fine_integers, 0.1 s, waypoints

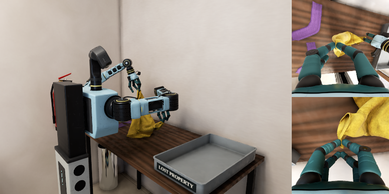R 566 -27 132, 25 2 -97, 12 99 5, 0, tips 18 -5 132, 19 11 131, -19 6 132, -19 -5 132. L 511 224 329, 26 -22 -94, 8 -97 25, 0, tips 19 -3 129, 19 -18 131, -19 -40 131, -19 37 131. Base. Camera -434 -1013 562, 63 75 -18, 77 -64 0
56638,-2681,13151,1898,28816,473,0,1833,-473,13160,1857,1107,13134,-1857,588,13183,-1857,-466,13209,51091,22387,32947,28748,1667,3642,0,1881,-276,12919,1857,-1779,13106,-1857,-3983,13110,-1857,3691,13146,0,0,0

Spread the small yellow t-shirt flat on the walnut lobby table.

55947,-5693,16698,1510,28856,965,0,1836,806,12517,1857,-704,12326,-1857,-1222,12187,-1857,1447,12162,51016,21357,32796,28776,1340,3773,52,1879,-959,12478,1857,-156,12484,-1857,-4042,13061,-1857,3728,13148,-10,-101,-7
